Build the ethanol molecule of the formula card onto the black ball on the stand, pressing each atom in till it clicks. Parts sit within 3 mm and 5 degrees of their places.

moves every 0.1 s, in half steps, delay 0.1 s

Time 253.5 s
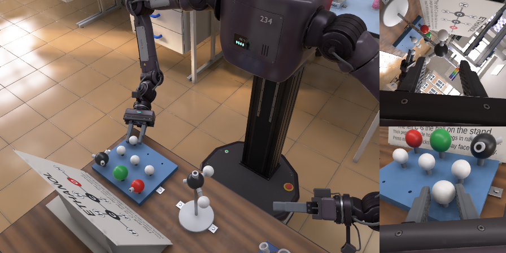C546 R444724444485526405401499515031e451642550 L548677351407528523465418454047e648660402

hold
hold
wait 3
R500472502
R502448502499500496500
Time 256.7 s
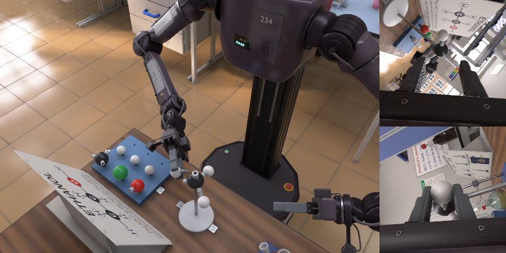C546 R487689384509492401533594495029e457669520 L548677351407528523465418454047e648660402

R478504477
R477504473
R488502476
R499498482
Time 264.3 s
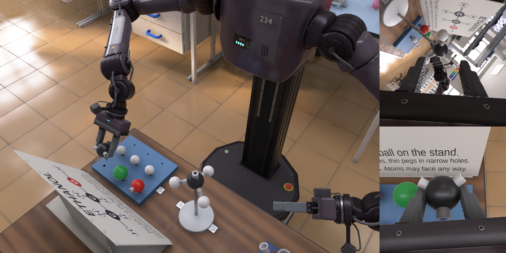C546 R427705418467579448416500554046e440635529 L548677351407528523465418454047e648660402

R590434454500476500500
R591436454500478500500
R593438453500480500500e492490428
R593440453500478500500
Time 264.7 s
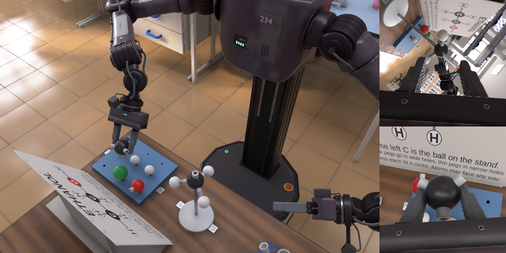C546 R447691408476579443408500538046e439635519 L548677351407528523465418454047e648660402

R593442453500478500500
R595444451500478500500
R595446451500478500500
R595448451500478498500e514462414
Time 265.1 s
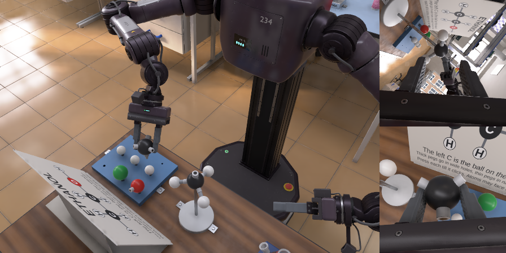C546 R467678397486579440403500523046e439632502 L548677351407528523465418454047e648660402

R597450451500476498500e518442418
R597452451500474500500e523438421
R593458451500474500500e528458424
R572474459500476500500e525480443
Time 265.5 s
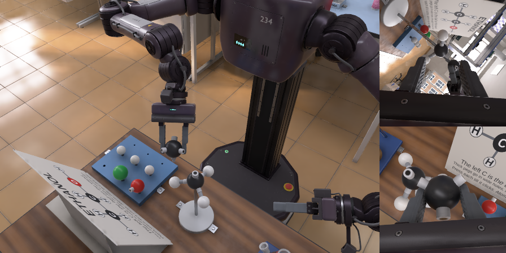C546 R489668385497579439400500505046e443622483 L548677351407528523465418454047e648660402

R546490472500478500500
R520496486498486498500
R506500499498496498500
hold
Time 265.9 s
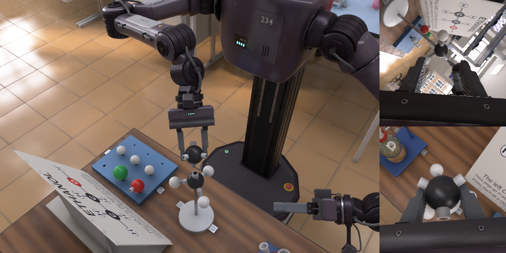C546 R500665378507579439401500489046e446619475 L548677351407528523465419454047e648660402

hold
hold
hold
hold
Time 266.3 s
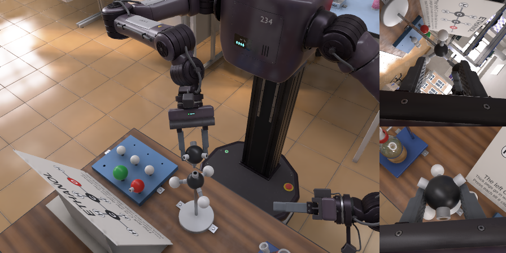C546 R500665378507579439401500490046e446619475 L548677351407528523465418454047e648660402

R499500504
hold
R499498504
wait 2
R501490492499500496500
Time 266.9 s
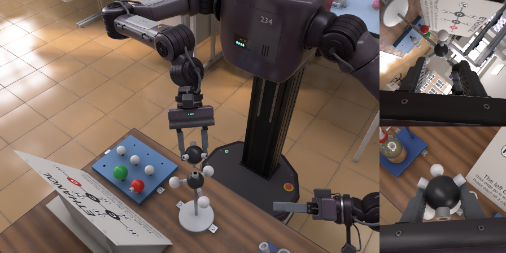C546 R500665378507579439401500490046e446620475 L548677351407528523465418454047e648660402

R503484481501500494500
R503490481501500496500
R502500489500500498500
R502506498
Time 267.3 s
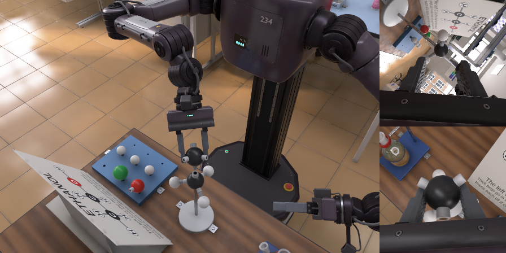C546 R500663375509579439401503490046e448619473 L548677351407528523465418454047e648660402

R498508502
R498512502
R500514502
R501524504
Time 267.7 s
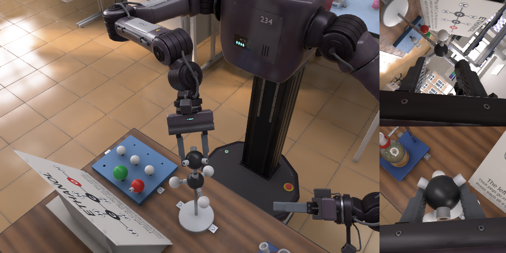C546 R500665374509579439401504490046e448620473 L548677351407528523465418454047e648660402

R501534504
R499530504
R499526504
R499518504
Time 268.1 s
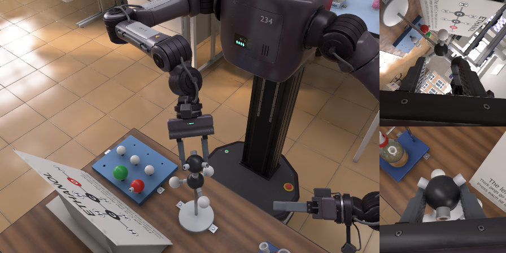C546 R500669374510577437401504490046e447623474 L548677351407528523465418454047e648660402

R499508504
R499498504
R499492504
R501490504
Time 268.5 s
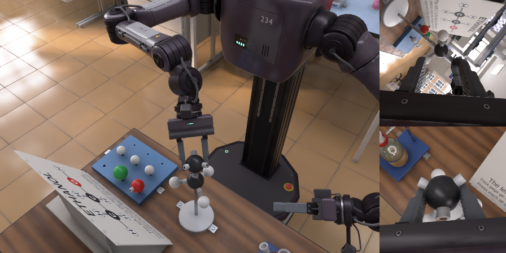C546 R500669374509578438401504490046e447623474 L548677351407528523465418454047e648660402

hold
hold
R501494504500500500519
R501496504
R501498504
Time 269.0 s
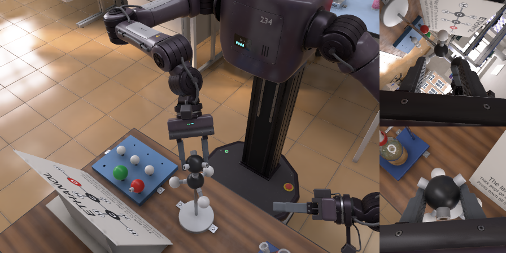C546 R500669374509579440401504490046e448623473 L548677351407528523465419454047e648660402

hold
hold
hold
hold
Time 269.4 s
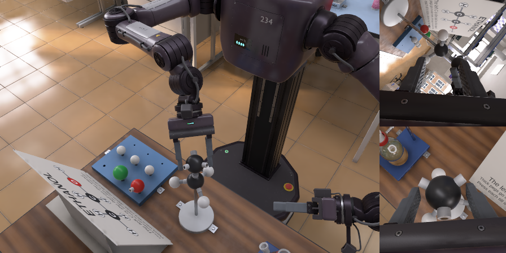C546 R501669374509579439401504490065e448623473 L548677351407528523465418454047e648660402

hold
hold
R495464529
R487434557e479466532
R464448573500502502500e471468554
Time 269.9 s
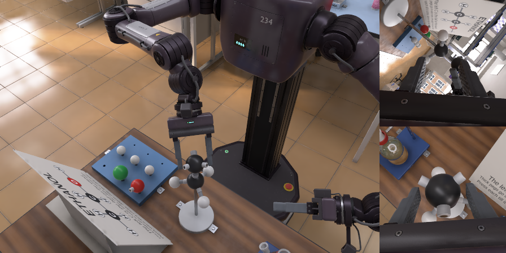C546 R500666376509579440401504490065e447621475 L548677351407528523465419454047e648660402

R442484575502502502500e467476577
R426524566504502501500e468494585
R420556552504504501495e477522581
R420572542502504502500e483536576
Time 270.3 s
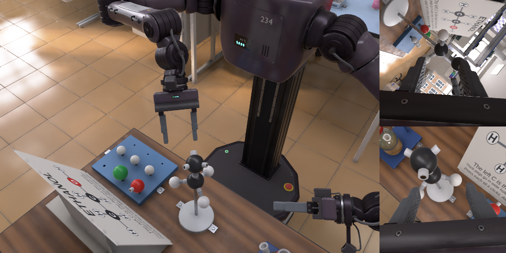C546 R489662391507580440400503491065e440617490 L548677351407528523465418454047e648659402

R425580535502502502500e488536569
R428580531502502502500 Le499496496
R430584528502504502500
R431586524502504502500
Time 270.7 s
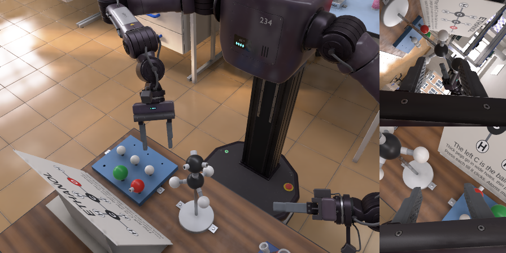C546 R472679398506581442400502493060e437624506 L548677351407528523465419454047e648660402

R434594519502504502500
R441596510
R450594507500502502500
R467576500502502502500
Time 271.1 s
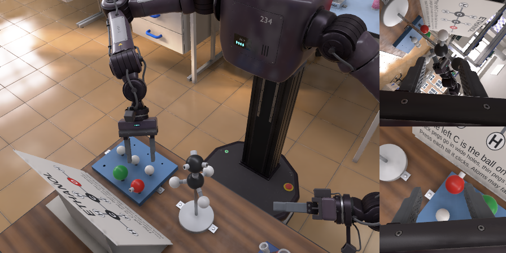C546 R458699402503582443400501496060e437631513 L548677351407528523465418454047e648659402

R485552494500502502500
R495526497
R500508500
hold
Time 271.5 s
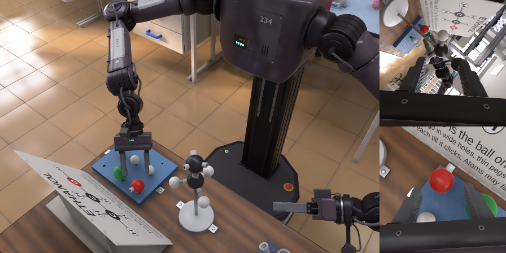C546 R453712401502583444400500497060e438636512 L548677351407528523465419454047e648659402

hold
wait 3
R502496502
hold
hold
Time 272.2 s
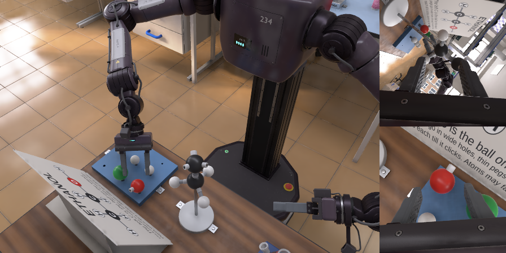C546 R454712401502583444400500497060e438636512 L548677351407528523465418454047e648659402

hold
R500524486500502500500
R501548471502504500500e508520452
R503550469e509520456
R500536476498502500460e508516466
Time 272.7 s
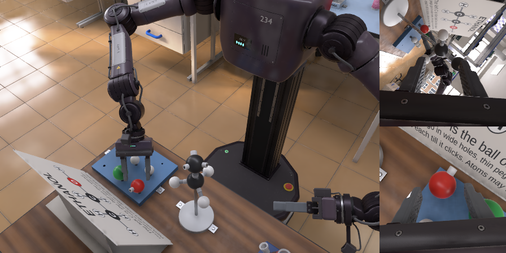C546 R454717397501583445400500498060e439638507 L548677351407528523465418454047e648659402

R500522490498500500460e505512483
R500506498500500500460
R500500502
hold
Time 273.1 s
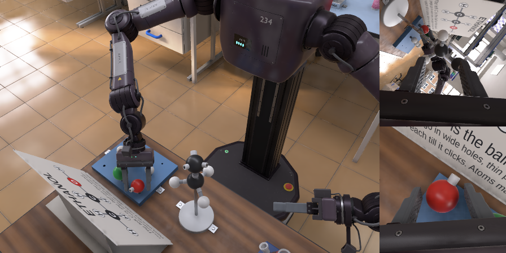C546 R454723394501583444400500499059e440640503 L548677351407528523465418454047e648660402

R500500502498500500460
R500500502498500500490
R500500502500500500490
R500500502500500500490
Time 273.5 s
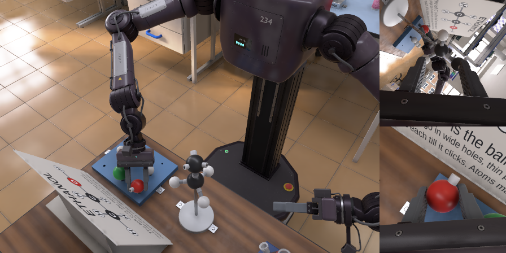C546 R454723393501583444400500499042e440640503 L548677351407528523465418454047e648660402

hold
R500500502500500500500
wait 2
R500474502
R500446502498500500500
R511428502483502497500
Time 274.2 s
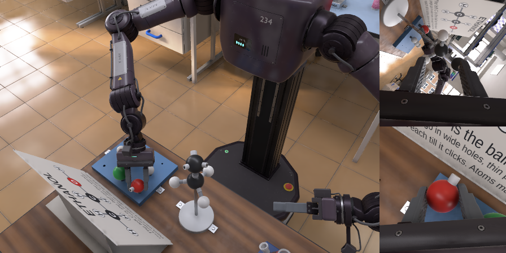C546 R454721393501583444400500499041e440640503 L548677351407528523465419454047e648660402

R525426504468504493500
R544416507456506491500
R560406508450506490500e503498577
R570404508448506491500e507502566
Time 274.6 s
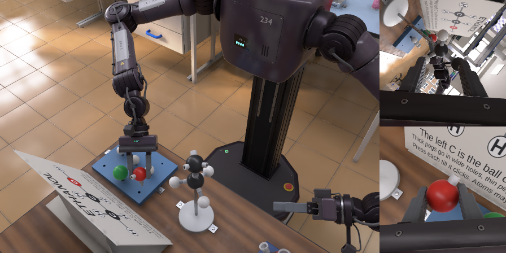C546 R459705394502570429400504501041e439638515 L548677351407528523465418454047e648660402

R577406509448504491500e511510551
R581408508448504491500
R581410508448506491500
R578414507448508491500
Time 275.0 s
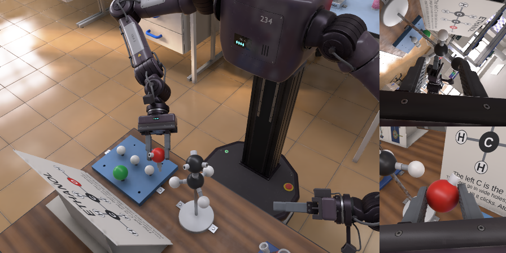C546 R476684395503538408401512502041e441640527 L548677351407528523465418454047e648659402

R576416505448506491500
R573424500445506489500
R562434495446508491500e535584441
R541454493456508493500
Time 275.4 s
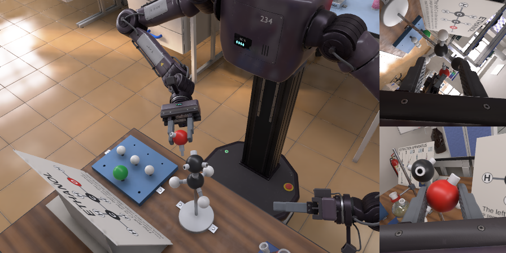C546 R492666396500501400402520500041e446653523 L548677351407528523465418454047e648659402

R523474492471504495500
R510490496483502497500
hold
hold
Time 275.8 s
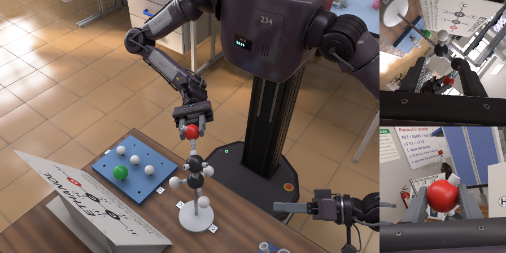C546 R498660394496477403403524499041e451663515 L548677351407528523465419454047e648659402

hold
hold
hold
R498490502
R496484503
